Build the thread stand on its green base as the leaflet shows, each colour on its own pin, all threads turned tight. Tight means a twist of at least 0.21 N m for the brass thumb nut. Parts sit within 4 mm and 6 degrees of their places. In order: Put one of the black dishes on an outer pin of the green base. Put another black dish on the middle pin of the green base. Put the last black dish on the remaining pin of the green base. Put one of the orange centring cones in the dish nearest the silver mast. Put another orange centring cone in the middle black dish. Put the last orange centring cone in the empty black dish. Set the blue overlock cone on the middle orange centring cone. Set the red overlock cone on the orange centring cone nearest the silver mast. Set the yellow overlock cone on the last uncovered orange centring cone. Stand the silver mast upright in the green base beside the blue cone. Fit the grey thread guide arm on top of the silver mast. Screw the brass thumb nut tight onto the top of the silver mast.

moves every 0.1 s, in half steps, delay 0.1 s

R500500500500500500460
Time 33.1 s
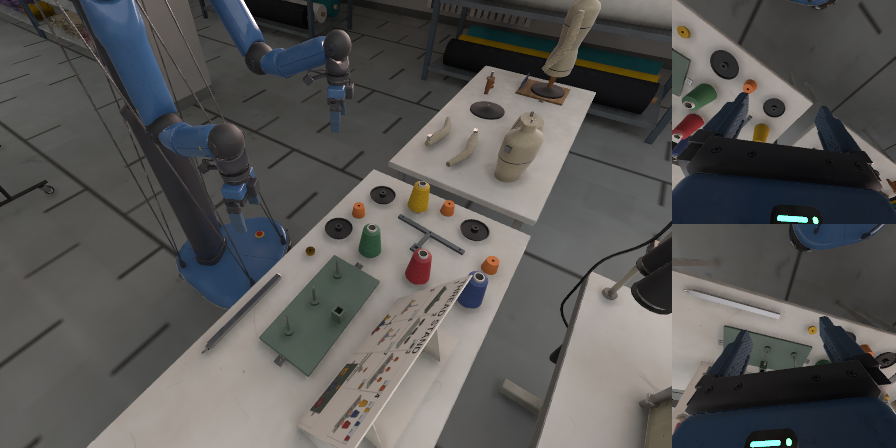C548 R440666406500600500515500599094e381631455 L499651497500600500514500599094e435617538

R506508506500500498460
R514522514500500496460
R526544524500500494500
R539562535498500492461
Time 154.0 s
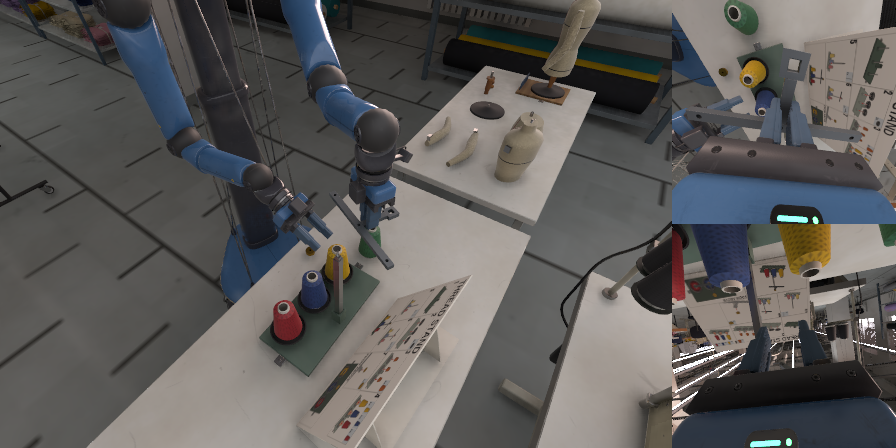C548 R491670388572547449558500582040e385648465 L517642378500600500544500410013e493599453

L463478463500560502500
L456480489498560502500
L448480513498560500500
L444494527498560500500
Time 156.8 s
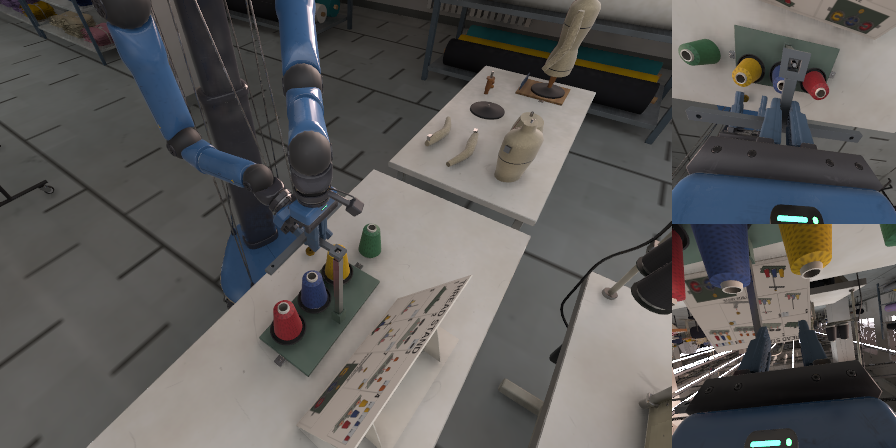C548 R491670388572547449558500582040e385648465 L488649370499600501443500418013e479597449

L500516500
L500516502
hold
L500502502
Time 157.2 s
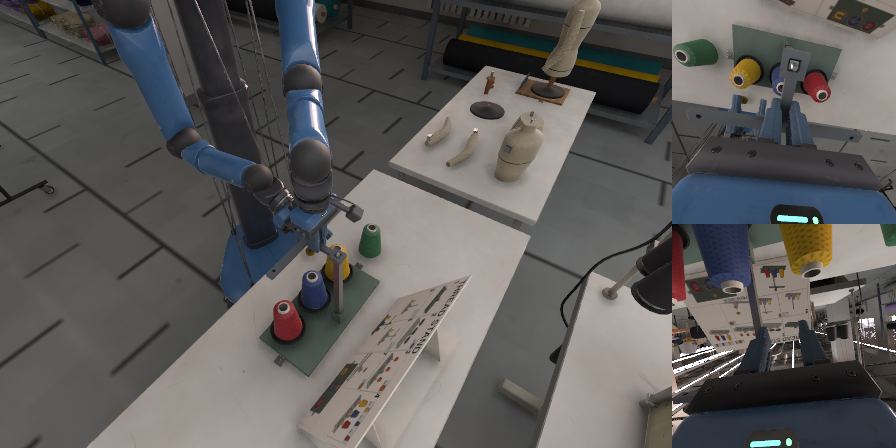C548 R491671387572547449558500582040e385648465 L488652370499600500443500418013e479598449

L500502500500500502500
L500502500
hold
R500502502502500502518 L500502502500500500521
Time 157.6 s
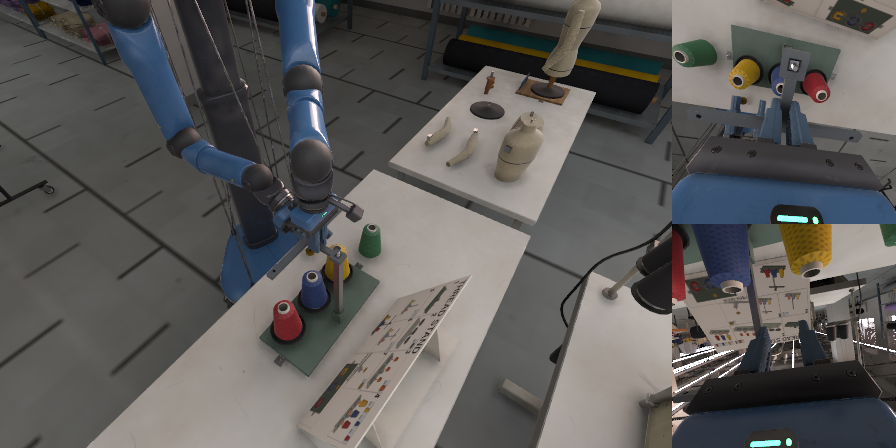C548 R491670388572547449558500582040e385648465 L489652370499600500443499418013e479598449

R496518514508498510500
R490538528514496522500
R483562544523494536500
R477580558531492547500
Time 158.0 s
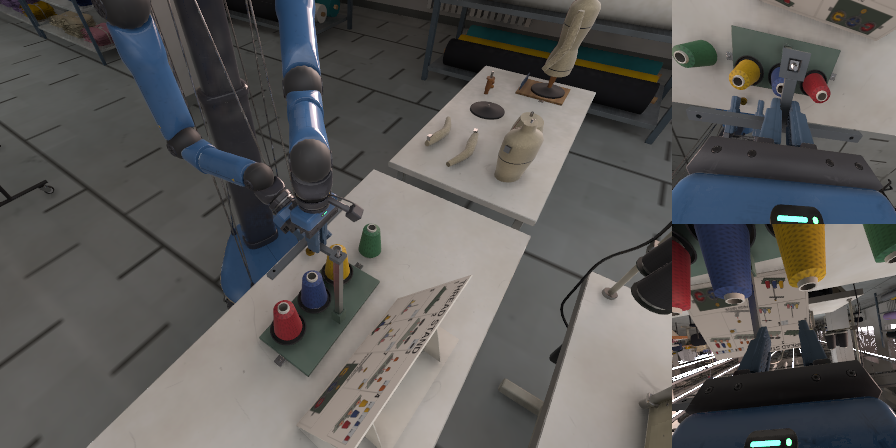C548 R490675391569555453557500582040e385648465 L489652370500600499443499418013e478599450

R473590566533492553500
R471592570533492557500 L500494500
R469588567533490557500 L500478500
R469580565533490555500 L502460502500500498500
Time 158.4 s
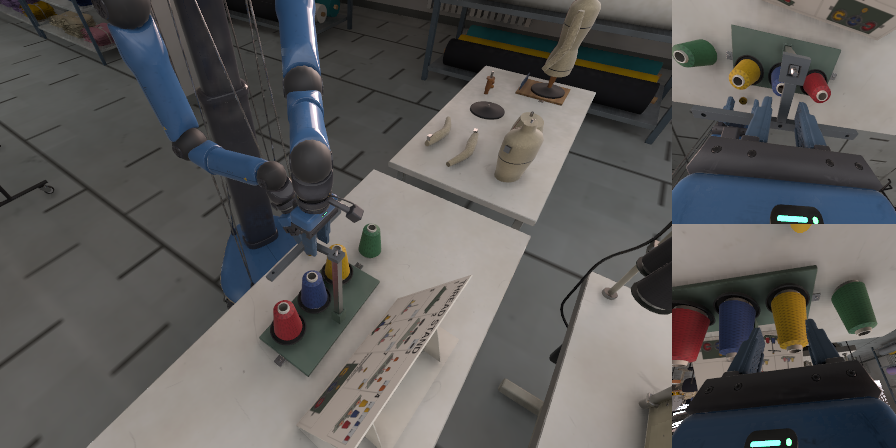C548 R485694404543586473552501586058e391647462 L489652370499600500443499418034e479599450

R473562554525494544500 L514454514492500490500
R479544538517496532500 L526458528486500480500
R483536532514496526500 L533464539484498476500
R488528528512496522500 L545482553486488478500
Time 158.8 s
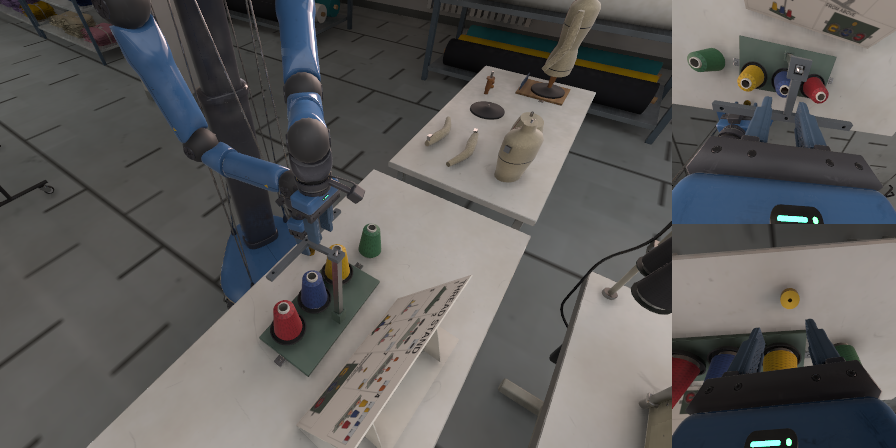C548 R479708416513599493547500588058e401645458 L492644373507600494442499418034e478606453

R490524522510498518500 L561510567490476482500
R494514512506498510500 L569536569496466490500
L567554565500460498500
L563562561502460502500
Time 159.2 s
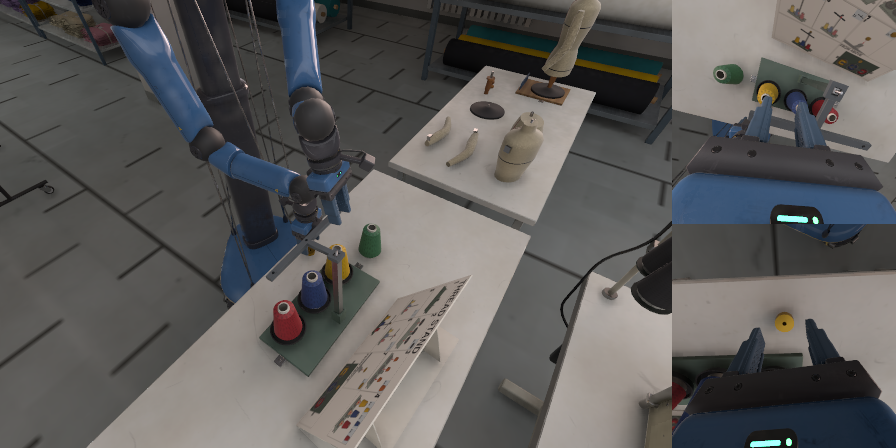C548 R477713420500600500545500589058e406643456 L503644386521597489456499410034e479620465

L561562563502460502500
L561560565502458504500
L559558567502458506500
L557552571502460510500
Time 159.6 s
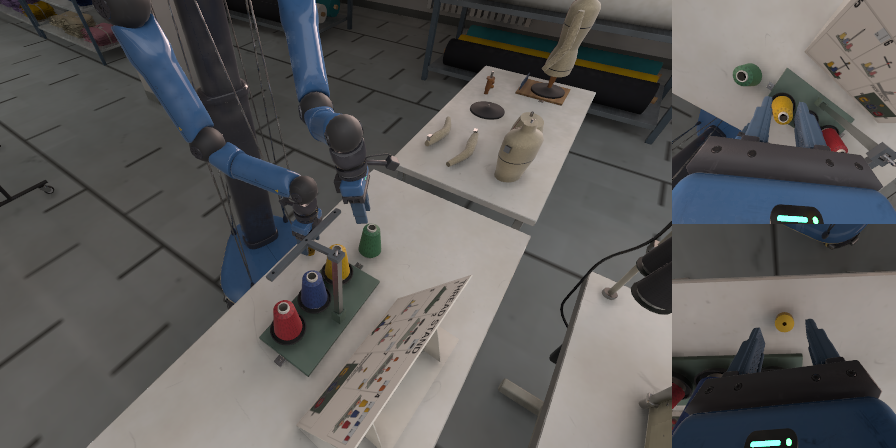C548 R477713420500600500545500589058e406643456 L517658400521598496486499401034e484627474

L557548573500462512500
L555542575498462516500
L551538579498462518500
L549534581496464520500
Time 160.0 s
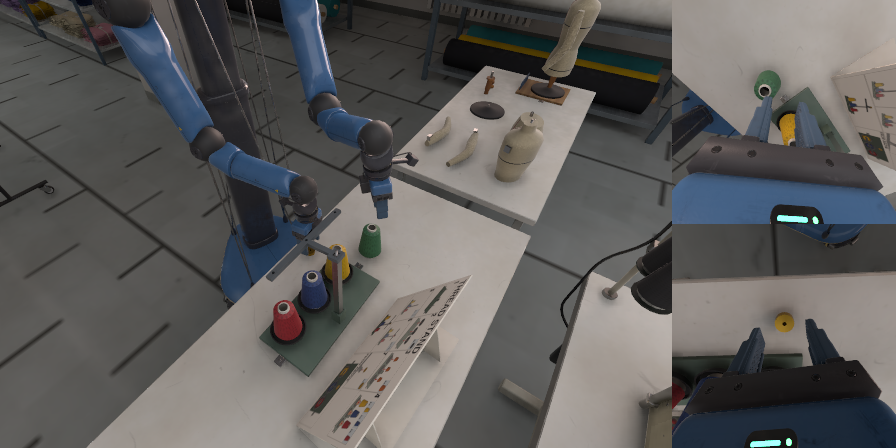C548 R477713420500600500545500589058e406643456 L530669415511599501516499401034e490633484

L547528579494464522500
L541524569494468518500
L533522555494476514500
L519524534496486510500
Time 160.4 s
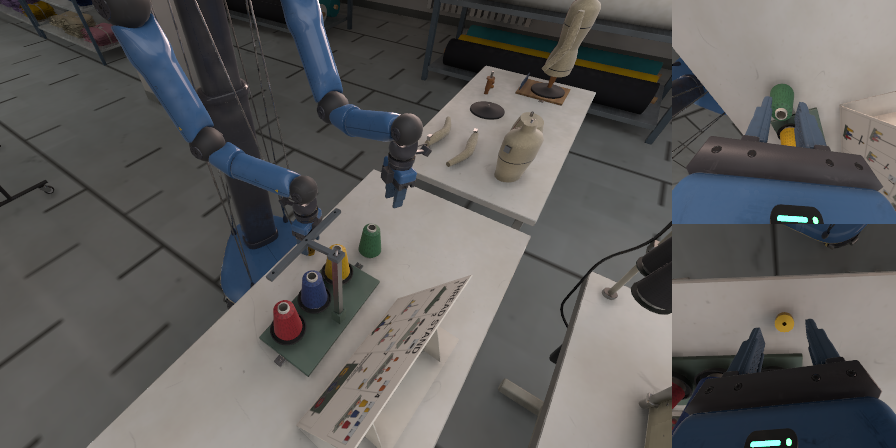C548 R477713420500600500545500589058e406643456 L540676432496600498542500409034e495637495

L508524516498494504500
L502514504500498500500
L500504500
hold
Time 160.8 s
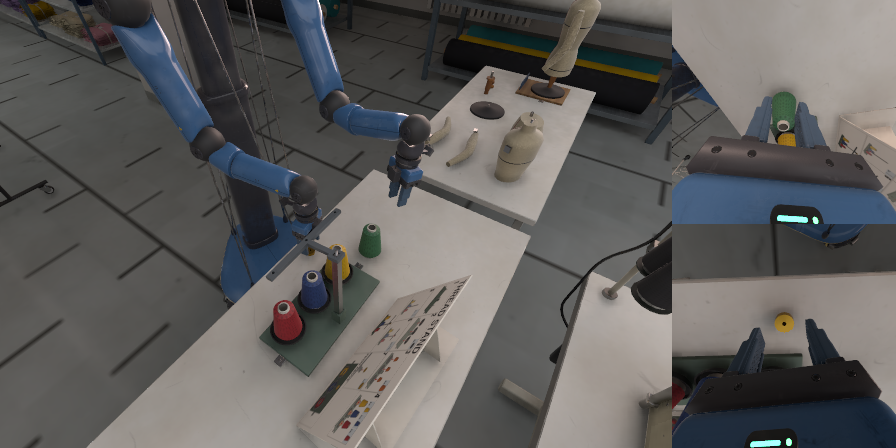C548 R477713420500600500545500589058e406643456 L543680437492600496548500412034e496638498

hold
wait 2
R500500502
hold
hold
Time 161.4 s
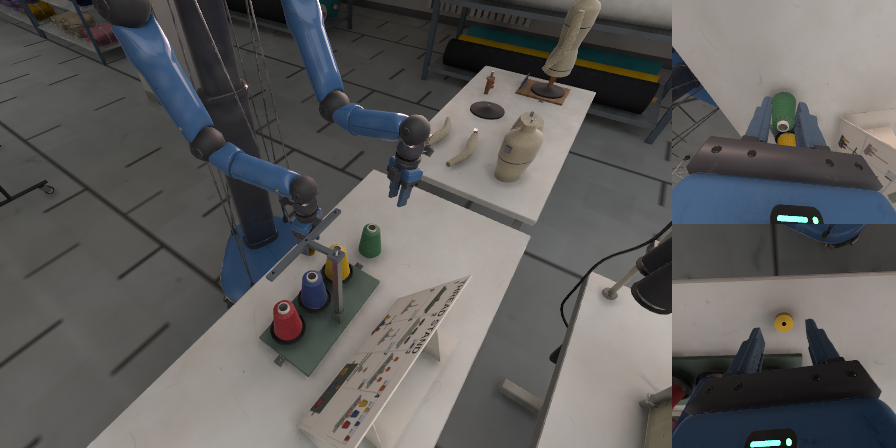C548 R477713420500600500545500589058e406643456 L543680437492600496548500412034e496638498

R500512500
R500524502
R500526502
R500526500
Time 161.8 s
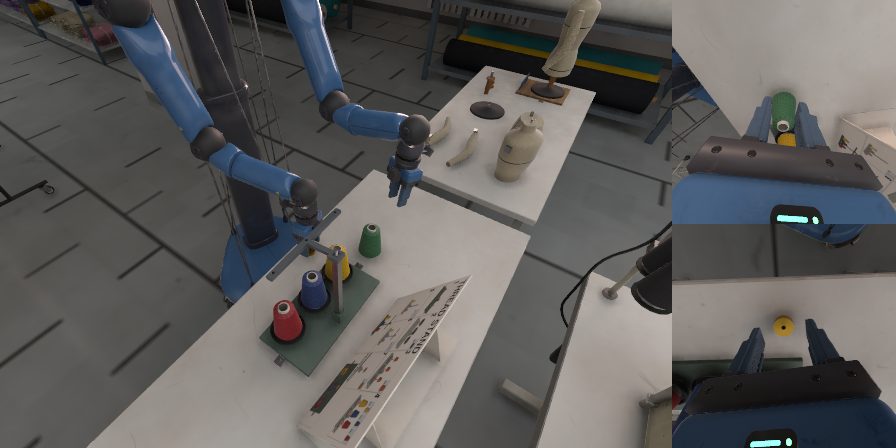C548 R477717421500600500545500589058e406643456 L543680437492600496548500412034e496638498

R500522500
R500518500500500500460
R500512500500500500460
R500506500500500500460
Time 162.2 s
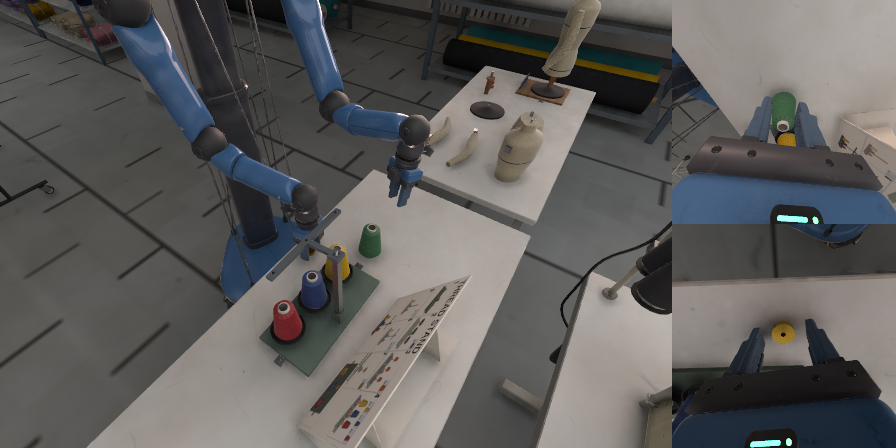C548 R477722421500600500545500589058e408643455 L543680437492600496548500412034e496638498

hold
R500500500500500500466
hold
hold
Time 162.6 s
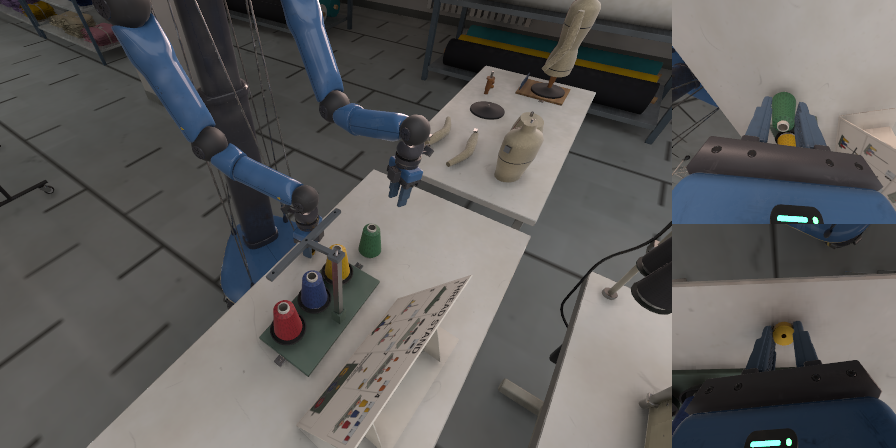C548 R477722421500600500545500589027e408643455 L543680437492600496548500412034e496638498

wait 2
R498478500
R498454502498496498500
R494428506498490494500
R490410510498484492500
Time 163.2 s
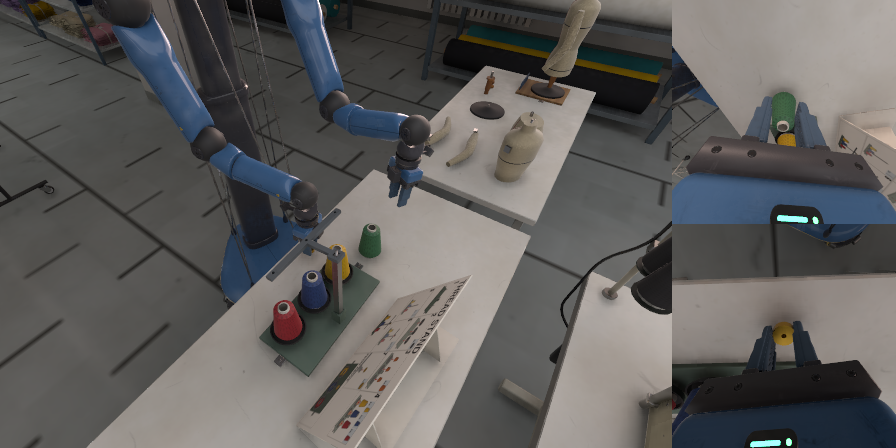C548 R477717421501600500544500590027e406643456 L543680437492600496548500412034e496638498

R488398512496482492500
R488392512496480492500
R490390512496480490500
R492392510498480490500
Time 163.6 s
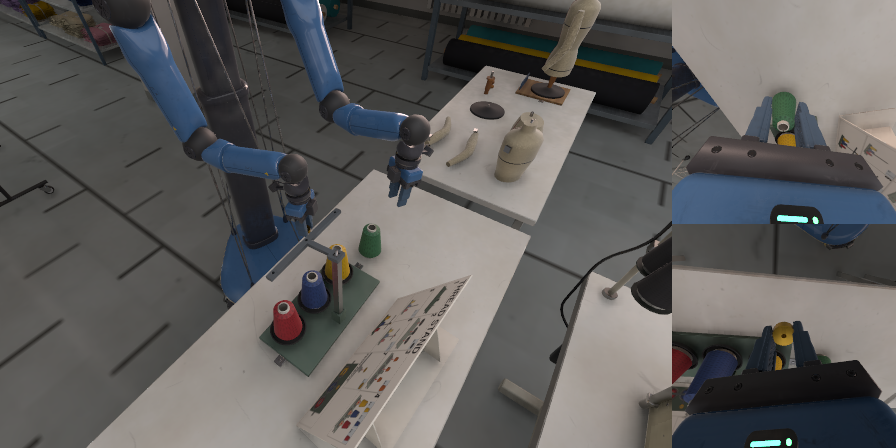C548 R474696423508600497532500595027e399646460 L543680437492600496548500412034e496638498

R502392502498478488500
R516394494498476486500
R534398485496474482500
R550404477498474478500
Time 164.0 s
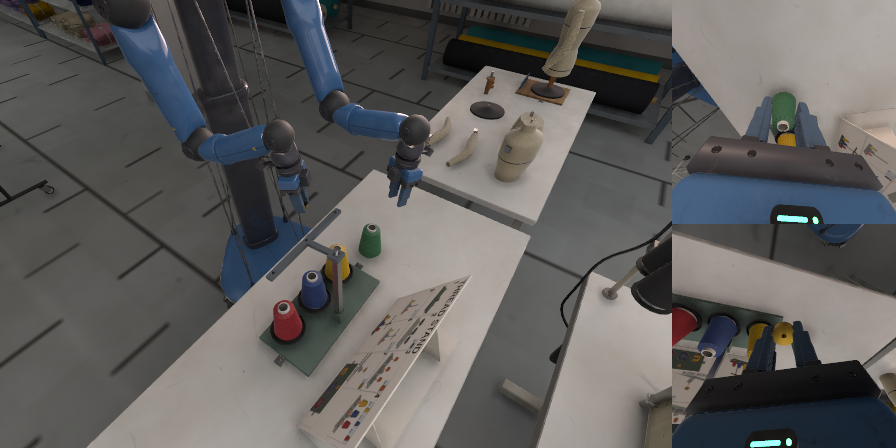C548 R475672424518598497516500599027e399646459 L543680437492600496548500412034e496638498

R565418465500476476500
R577428457500476476500
R583438453500478476500
R585446449500478476500
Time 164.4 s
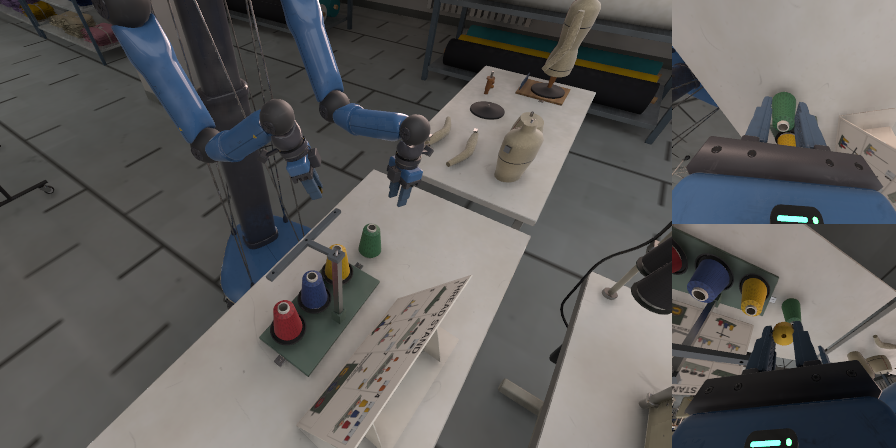C548 R488654417534594502496499600027e410641451 L543680437492600496548500412034e496638498

R581452443502476482500
R571458435500470492500
R553468421496462508500
R534480411490456524500
